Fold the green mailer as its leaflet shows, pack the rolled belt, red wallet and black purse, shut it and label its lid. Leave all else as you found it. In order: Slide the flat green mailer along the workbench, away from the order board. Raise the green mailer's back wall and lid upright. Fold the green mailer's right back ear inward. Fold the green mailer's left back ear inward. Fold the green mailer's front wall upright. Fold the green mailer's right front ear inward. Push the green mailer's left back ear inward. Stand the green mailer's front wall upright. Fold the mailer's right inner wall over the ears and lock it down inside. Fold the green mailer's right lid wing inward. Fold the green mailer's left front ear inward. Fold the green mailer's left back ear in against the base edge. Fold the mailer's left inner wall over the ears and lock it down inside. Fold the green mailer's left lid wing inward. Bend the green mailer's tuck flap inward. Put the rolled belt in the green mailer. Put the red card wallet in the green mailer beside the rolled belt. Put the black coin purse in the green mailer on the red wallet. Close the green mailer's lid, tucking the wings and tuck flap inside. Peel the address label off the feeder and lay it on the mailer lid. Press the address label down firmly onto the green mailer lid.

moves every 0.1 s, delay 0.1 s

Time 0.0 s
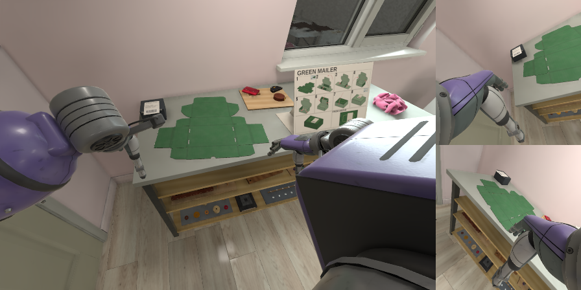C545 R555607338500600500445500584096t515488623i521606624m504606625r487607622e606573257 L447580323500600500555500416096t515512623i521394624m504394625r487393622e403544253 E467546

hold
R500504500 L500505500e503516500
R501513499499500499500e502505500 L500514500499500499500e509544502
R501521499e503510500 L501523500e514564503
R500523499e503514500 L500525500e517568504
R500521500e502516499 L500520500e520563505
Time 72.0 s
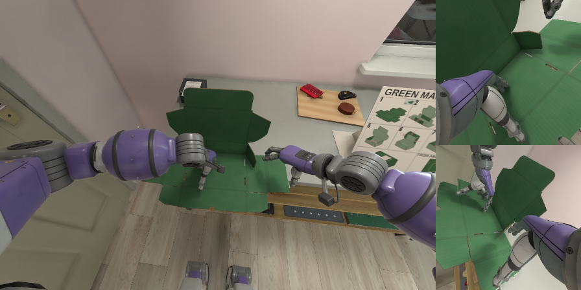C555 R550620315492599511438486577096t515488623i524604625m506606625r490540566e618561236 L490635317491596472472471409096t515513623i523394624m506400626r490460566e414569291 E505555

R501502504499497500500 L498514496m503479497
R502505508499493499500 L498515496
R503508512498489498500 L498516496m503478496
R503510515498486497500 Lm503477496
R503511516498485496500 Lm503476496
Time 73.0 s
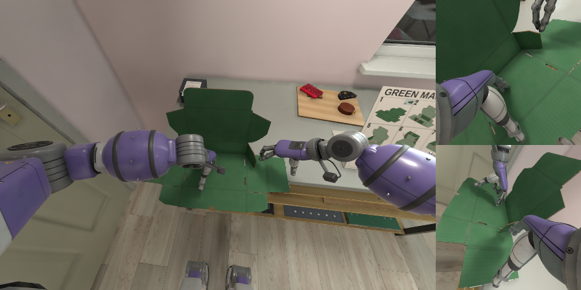C555 R553629325497600503412496548096t515488623i524604625m506606625r490540566e611566254 L490635317491596473472472408096t515513623i523395625m506399625r490460566e414570291 E505555

R495509510498489497500 Lm503473494
R485506503499493498500
R477503496500501499500 Lm504473494
R474502493500508501500 Lm504472494
R474502492501512502500
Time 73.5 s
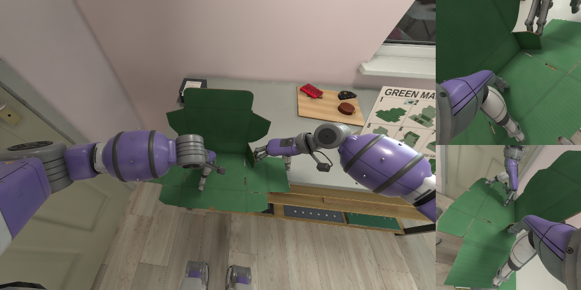C555 R546632326500600500408500538096t515488623i524604625m506606625r490540566e607569258 L490635317491596473472472408096t515513623i523395625m506398625r490460566e414570291 E505555

R475502494501513502500
R478502497502512502500
R479502500503512501500 Lm504472493
R482502502504512501500
R483503503505512500500
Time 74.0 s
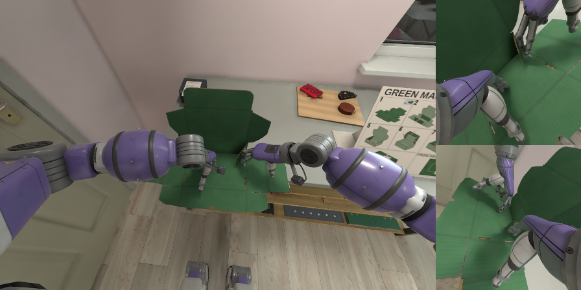C555 R534632324498600505419496558096t515488623i524604625m506606626r490540566e604575254 L490635317491596473472472408096t515513623i523395625m506398624r490460566e414570291 E505555

R485503505506511499500m500501499
R485503507506511498500
R487503508506510498500
R490503509505509498500m500502500
R497502505502503499500 Li501498499m505473494
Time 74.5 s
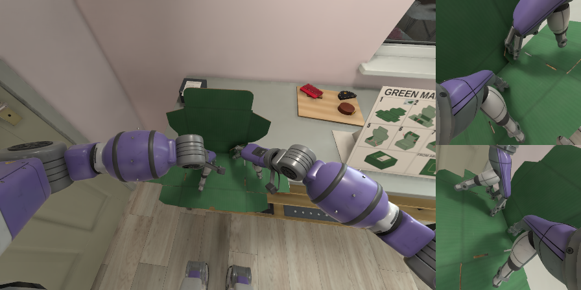C555 R526634326502599515431490572096t515488623i524604625m506606625r490540566e595584251 L490635317491596473472471408096t515513623i523395625m506398624r490460566e414570291 E505555

R505500499498496501500
R513499495495491502500
R516499496493489502500
R518499498493487502500
R519498499493486501500 Li500496498
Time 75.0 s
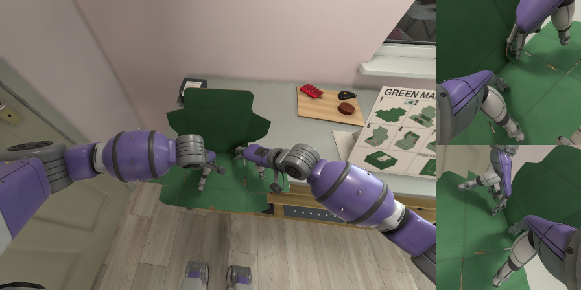C555 R530633324499600509424493565096t515488623i524604625m506607625r490540566e603576254 L490635317491596473472471408096t515513623i524397625m506397624r490460566e414570291 E505555

R520498500494486500500 Li500495498
R521499502495487499500 Lm504473495
R521500505497488498500 Li500494498
R521500507498489498500m500499500e505488508 Lm504474495
R519499505499492500500 L499514500i500498499
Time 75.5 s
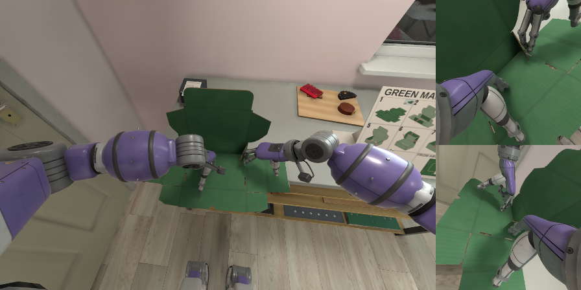C555 R541632324499600502411499545096t515488623i524604625m506607625r490540566e607568258 L490635317491596473472471408096t515513623i524394624m506398624r490460566e414570291 E505555

R519498501 L499514503i500502501
R516498493501504502500 L498508503493500501500
R512496487502510504500 L497499500493498501500
R509495482503513506500 L497497496
R508494480503515506500 L498500492m500488496
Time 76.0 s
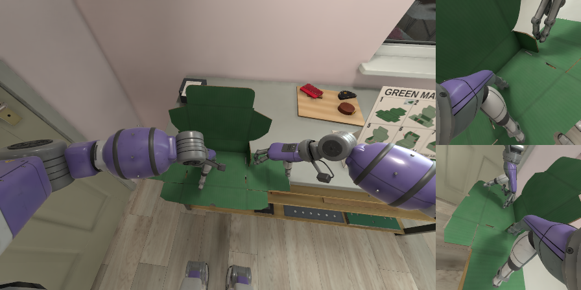C555 R549630320495600503413494549096t515488623i524604625m506606625r490540566e614563248 L490634317491595470474469409096t515513623i524394624m510377621r490460566e414569291 E505555

R507495482503513505500 L499506492m499501500
R505497486502510504500 L499515495m498507503
R503499492501505502500 L499517497m498513505
R501500497500502501500 Lm498516507
Lm499519507
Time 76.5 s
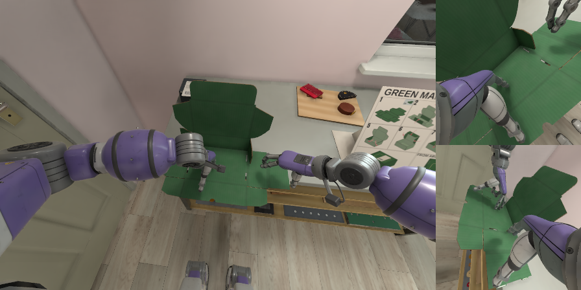C555 R552628314490599509423486563096t515488623i524604625m506606625r490540566e618558240 L490635317492596472473471408096t515513623i524394624m507374618r490460566e414570290 E505555

Lm499522508
Lm499525508
Lm499527508
Lm499530508
R499501500 L495513492m499530507
